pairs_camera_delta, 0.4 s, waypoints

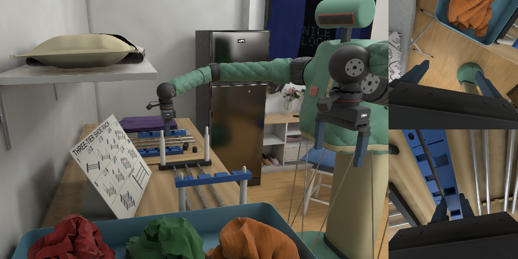R -136 15 1582, 1 95 30, -19 -30 94, 29. L 347 56 766, 1 95 30, -40 -27 88, 110. Base. Camera 590, -1 -95 -30

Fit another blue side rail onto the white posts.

R: position x=+93 y=-49 z=-112 rotation rx=-0.2 ry=-1.1 rz=-0.5 grip=-29 | L: position x=+0 y=+0 z=+0 | base forward=+0 left=+0 turn_left=+0.0
